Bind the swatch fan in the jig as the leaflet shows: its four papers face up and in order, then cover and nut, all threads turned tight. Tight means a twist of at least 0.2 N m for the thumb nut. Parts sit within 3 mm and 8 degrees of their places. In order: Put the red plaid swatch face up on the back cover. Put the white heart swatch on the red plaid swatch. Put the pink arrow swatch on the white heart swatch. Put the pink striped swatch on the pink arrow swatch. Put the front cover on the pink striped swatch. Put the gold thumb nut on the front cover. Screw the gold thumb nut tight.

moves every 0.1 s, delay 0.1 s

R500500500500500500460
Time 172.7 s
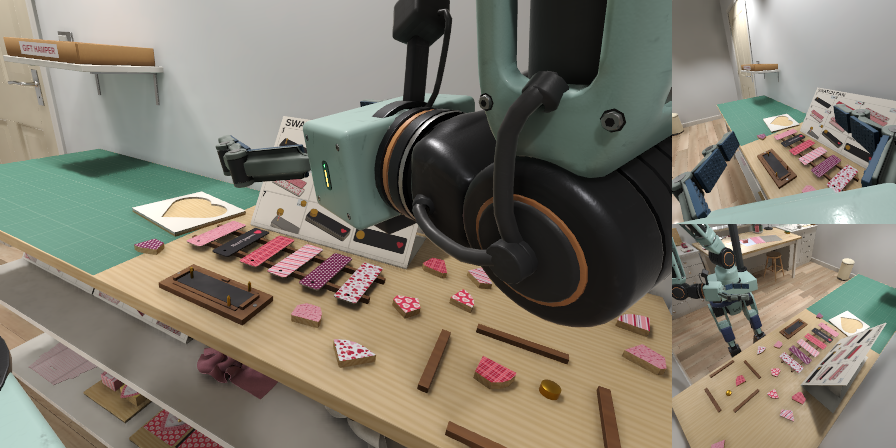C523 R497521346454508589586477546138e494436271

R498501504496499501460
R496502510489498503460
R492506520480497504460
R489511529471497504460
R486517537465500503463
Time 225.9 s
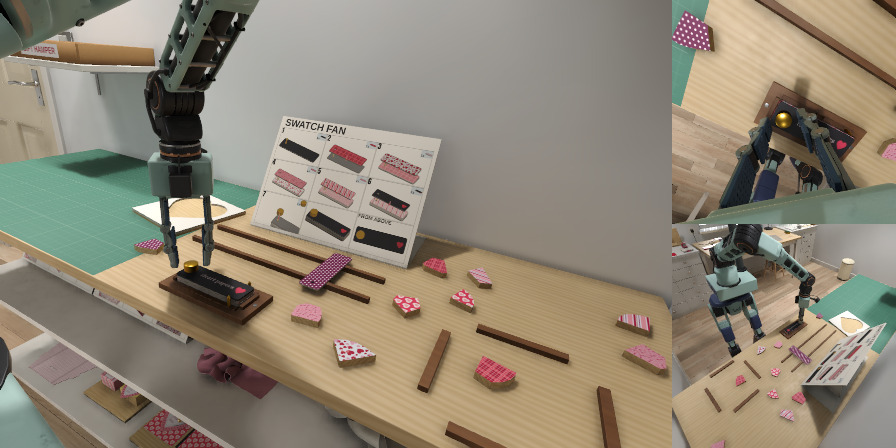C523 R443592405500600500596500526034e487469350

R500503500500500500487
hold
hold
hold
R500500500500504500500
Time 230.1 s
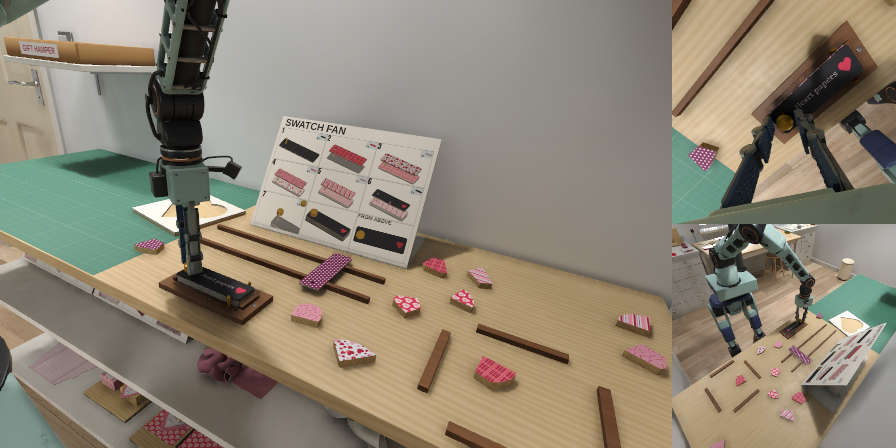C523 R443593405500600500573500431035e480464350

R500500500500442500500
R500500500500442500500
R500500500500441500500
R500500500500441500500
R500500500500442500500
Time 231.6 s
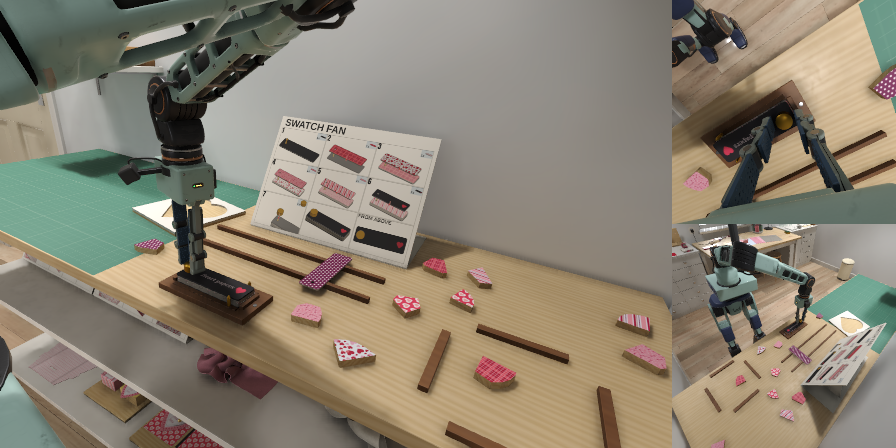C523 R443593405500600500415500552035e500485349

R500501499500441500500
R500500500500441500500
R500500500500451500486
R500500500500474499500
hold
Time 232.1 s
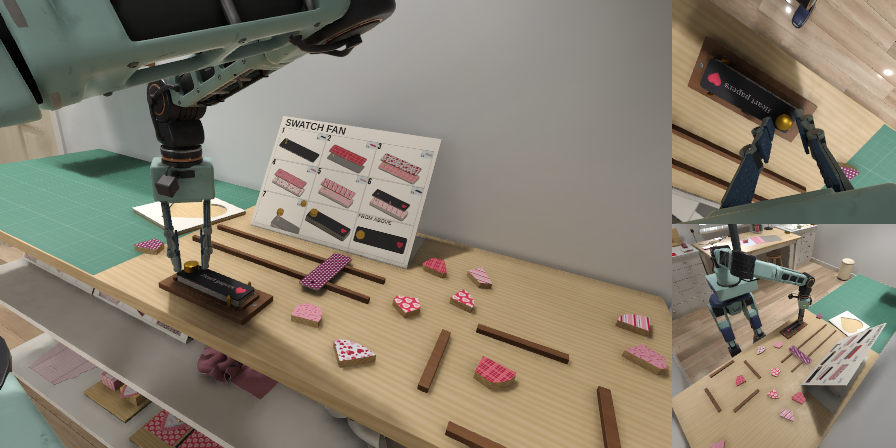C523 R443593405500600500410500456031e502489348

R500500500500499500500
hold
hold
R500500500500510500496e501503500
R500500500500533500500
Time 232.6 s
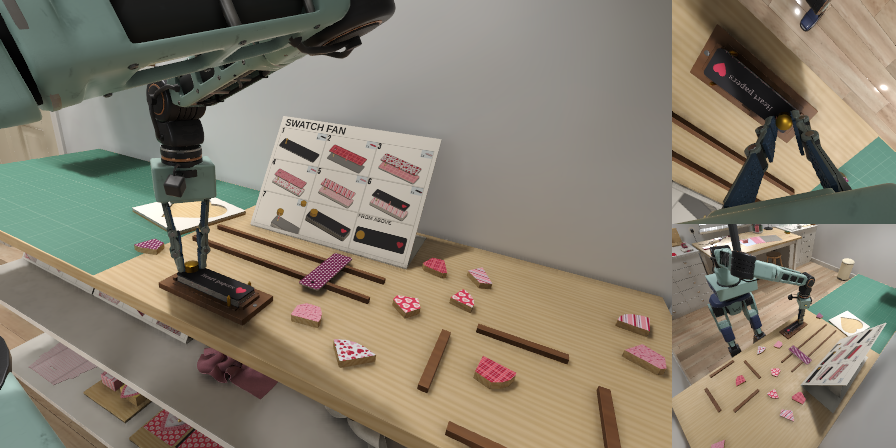C523 R443593405500600500410500455025e502490348

R500501500500551500500
R500501500500557500500
R500501500500559501500
R500502501500559501500e496494501
R500502501500559501500
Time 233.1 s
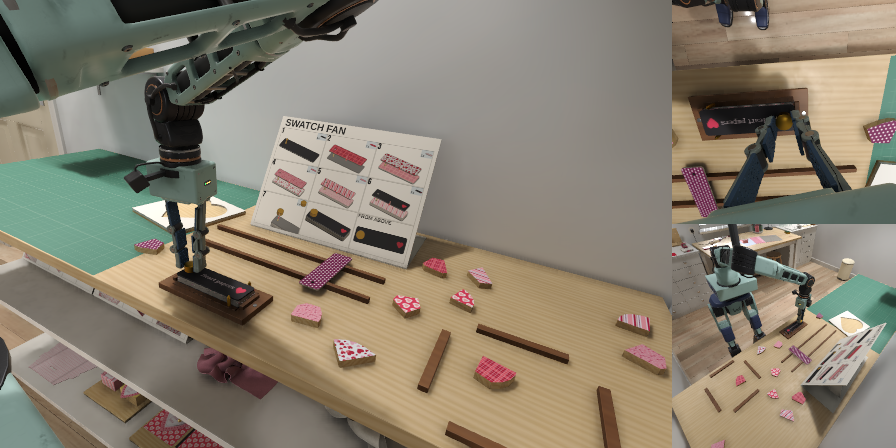C523 R443593404500600500413500549025e499484349

R500502501500559501500
R500502501500559501500
R500502500500559500500
R500502500500559500500
R500502500500559500500
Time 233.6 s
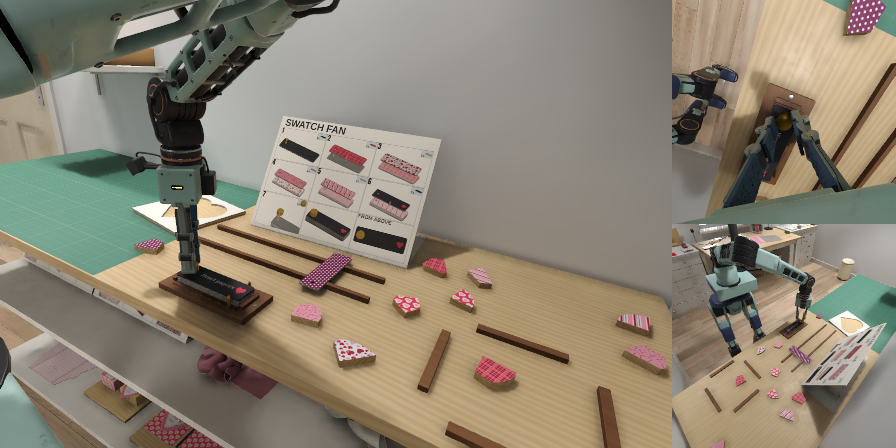C523 R443593405500600500507500600025e494478349

R500502500500558500500
R500502500500558500500e490490501
R500502500500559500500
R500502500499559500500
R500502500499559500500
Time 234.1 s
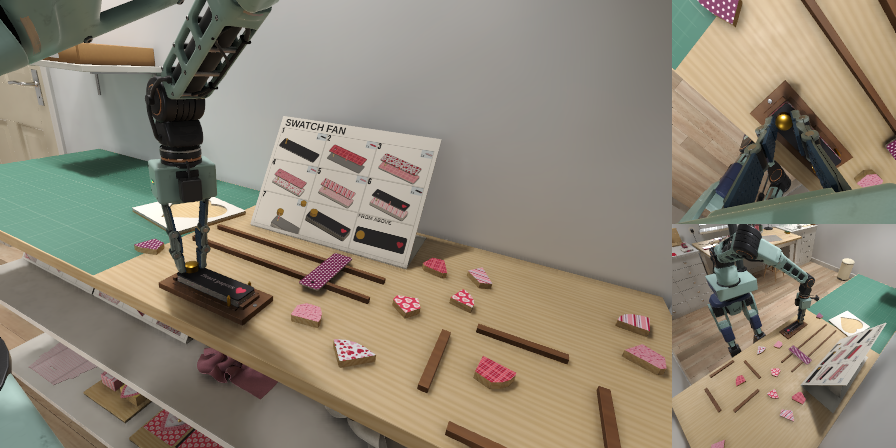C523 R443593405500600500588500548025e489472350

R500502500500559500500
R500502500500558500500
R500502500500558500500
R500502500500560500500
R500502501500558500500
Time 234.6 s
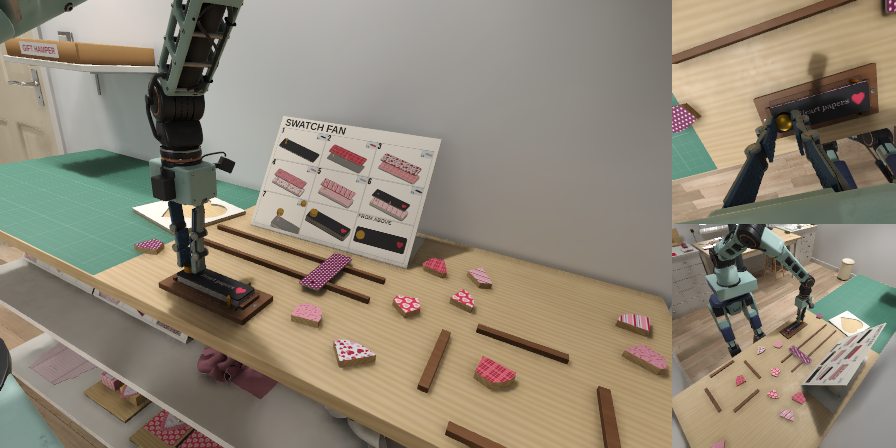C523 R443593405500600500574500433025e478463351

R500502501500558500500
R500502501500559500500
R500502501500560500500
R500502501500559500500
R500502501500559500500
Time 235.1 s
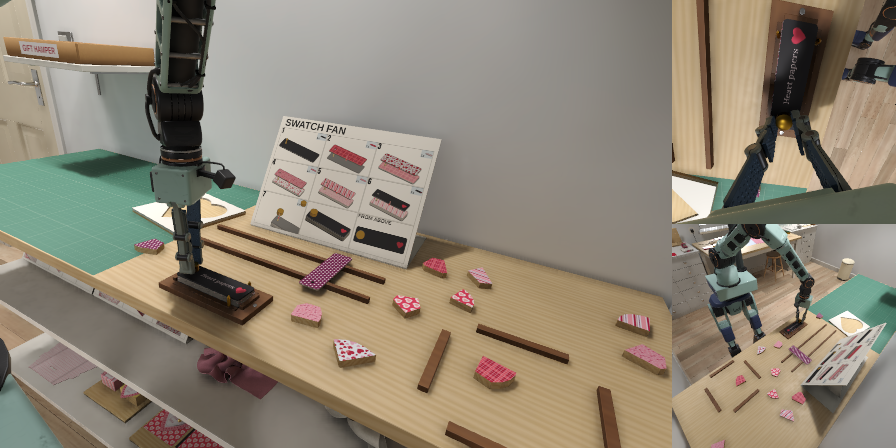C523 R443593405500600500472500404025e467458351

R500502501500559500500
R500502501500550500500
R500502502500527500500
hold
hold
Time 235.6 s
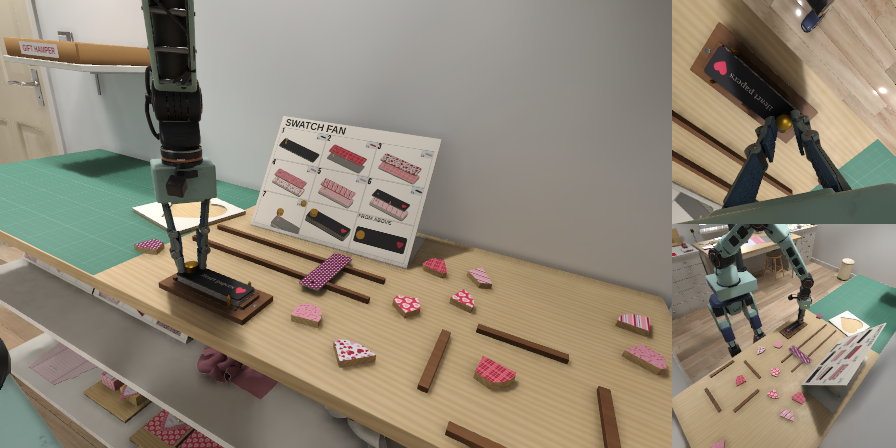C523 R443593405500600500411499453025e460456351

R500500500500500500500
hold
hold
hold
R500501501500500500510
hold
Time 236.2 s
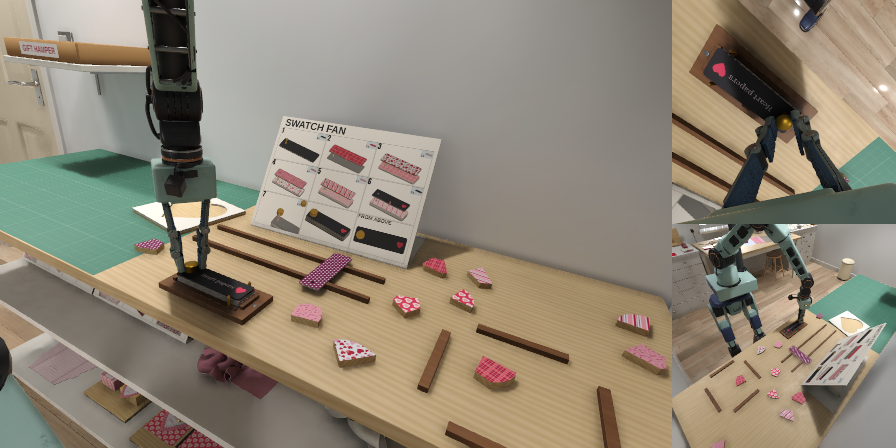C523 R443593405500600500411499454025e460455351

hold
R500500499
R500500499500499500500
R500500500501484500500
R500499501501460500500
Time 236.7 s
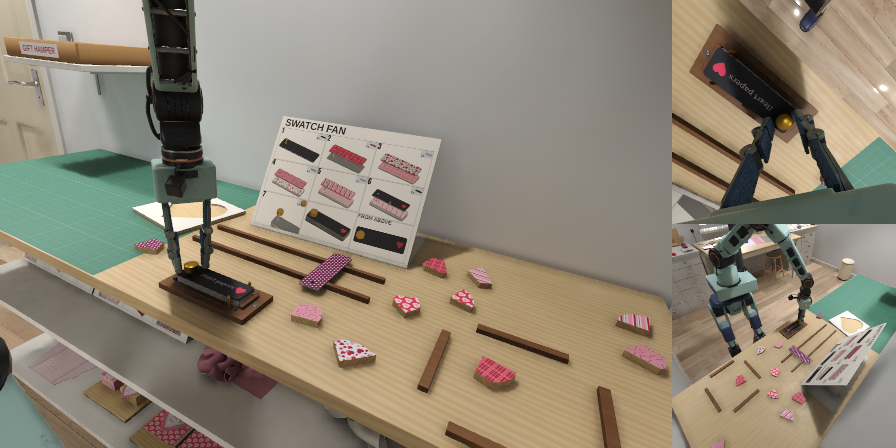C523 R443593405500600500413499451035e461456351

R500499500500445499500
R500500500500442499500
R499500500500441500500
R500500500500442500500
R500500500500442500500
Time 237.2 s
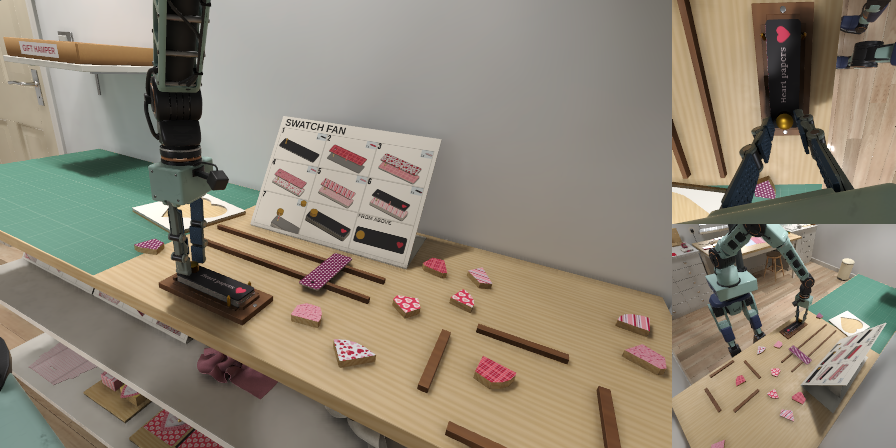C523 R443593405500600500487500401035e470459351

R500500500500442500500
R500500500500441500500
R500501499500441500500
R500500500500441500500
R500500500500441500500
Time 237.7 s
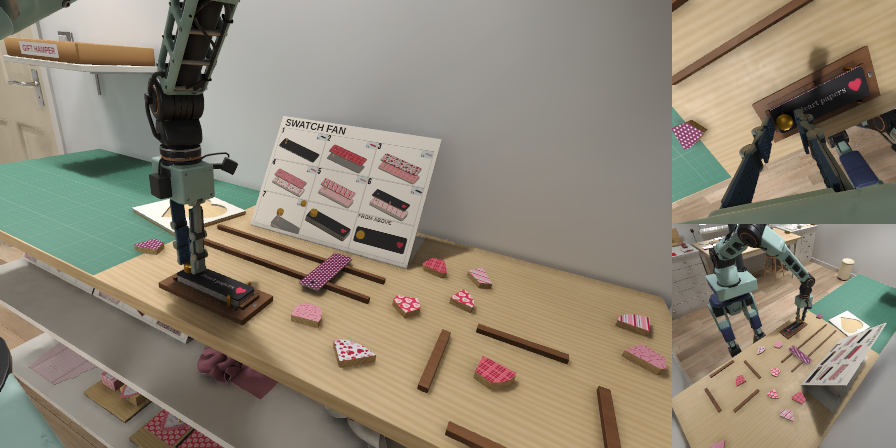C523 R443593405500600500589499455035e483467350

R500500500500442501500
R500500500500442501500
R500500500501441500500
R500501500501441500500
R500501500500442500500
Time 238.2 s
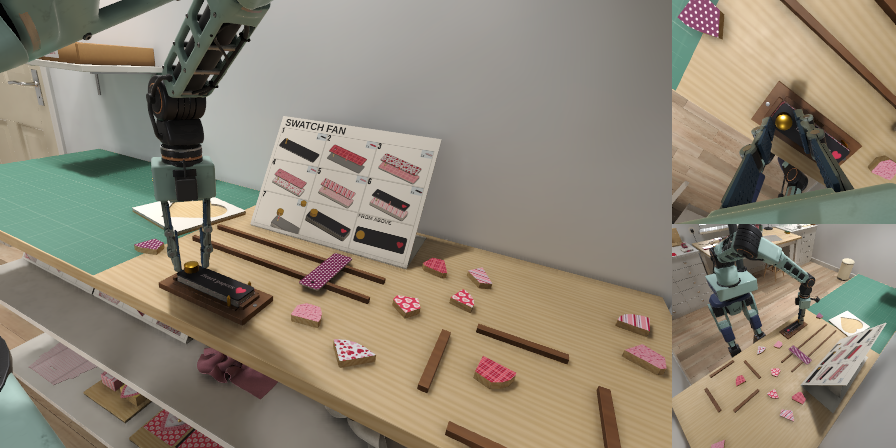C523 R443593405500600500579500561035e491474350

R501500500500442500500
R500500499500442500500
R500500499501441500500
R500500500501441500500
R500500500500441499500
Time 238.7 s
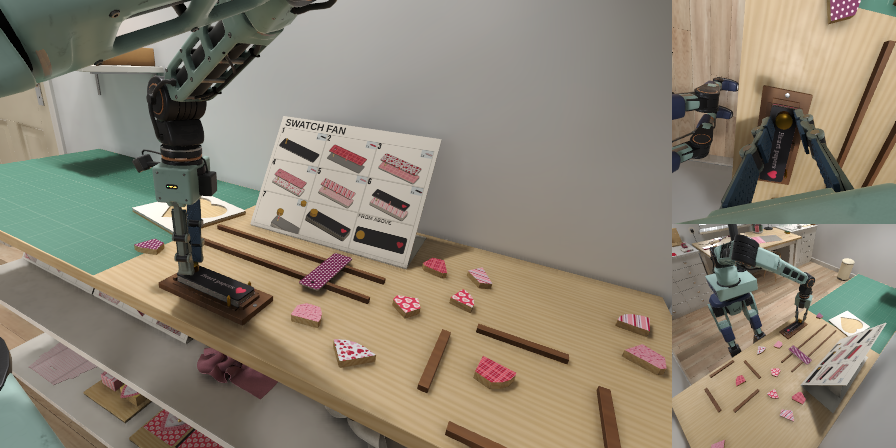C523 R443593405500600500492500600035e496480349

R500501500500441499500e508514500
R500500500500441500500
R500500500500442500500
R500500500500441500500
R500500500500441500500e506512499
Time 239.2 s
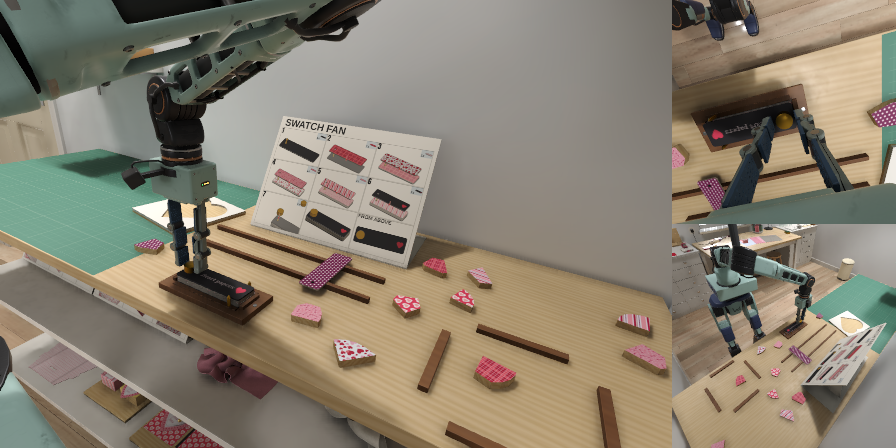C523 R443593405500600500403500525035e501487348

R500500500501442500486
R500501500501457499500
R500500500500480499500
hold
R500500500
